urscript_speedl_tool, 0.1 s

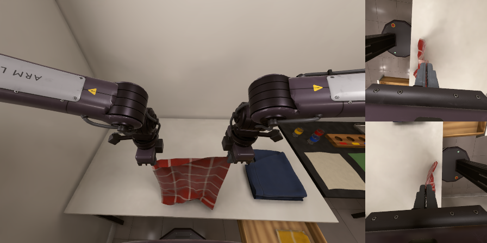R 170 428 229, 0 100 0, 0 0 -100, 2. L -107 442 229, -1 100 -1, 0 1 100, 2. Base. Head 0 46. Camera 1646, 0 72 70, 100 0 0

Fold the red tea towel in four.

speedl(in_tool([-0.001, -0.080, 0.016, 0.00, 0.00, 0.00]), a=5) # right
rq_move(247) # right
speedl(in_tool([0.003, 0.077, 0.018, 0.00, 0.00, 0.00]), a=5) # left
rq_move(247) # left
set_base([0.000, 0.000, 0.00])
set_head([0.00, 0.00])
